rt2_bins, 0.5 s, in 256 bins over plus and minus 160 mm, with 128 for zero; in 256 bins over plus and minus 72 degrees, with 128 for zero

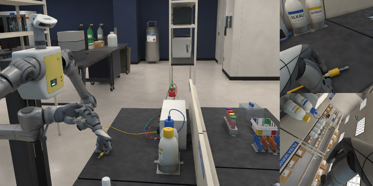R 520 -549 409, 95 -32 -2, 32 94 10, 19, tips 16 26 122, 17 75 123, 7 47 80, -11 44 71. L 409 -90 4, -6 -43 -90, -99 16 0, 7, tips 17 -34 122, 19 -68 124, 7 -47 80, -11 -43 71. Base. Camera 865 -1472 772, -15 95 -27, 99 15 -3

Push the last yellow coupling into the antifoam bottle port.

0 128 128 128 128 128 128 210 128 128 128 128 128 128 128 128 128 128 128 128 129 128 128 128 128 128 255 129 122 128 129 134 128 128 128 128 128 128 128 128 128 128
